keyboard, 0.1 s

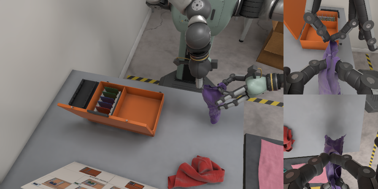R 182 629 453, 20 98 -7, 32 1 95, 0, tips 0 -11 143, 23 77 145, 0 5 143, -23 87 142. L 253 624 433, -84 47 26, 29 0 96, 0, tips 0 10 143, 23 -87 141, 0 -6 144, -23 -77 145. Base. Camera 896, -7 83 55, 100 9 0

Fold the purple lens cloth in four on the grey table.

R> d1 w2 L> d1 w2
